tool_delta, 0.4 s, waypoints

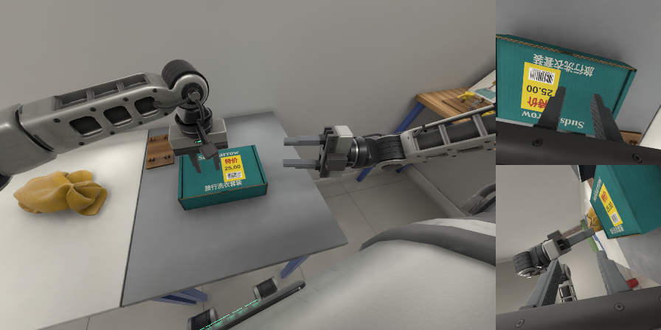R 94 303 287, -99 12 11, 9 97 -21, 49. L -101 351 286, 0 100 0, -98 0 -21, 36. Base. Head -23 50. Camera 1275, 0 77 64, 100 0 0

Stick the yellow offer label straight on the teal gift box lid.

R500500500 L499585468500501500514 B500500500
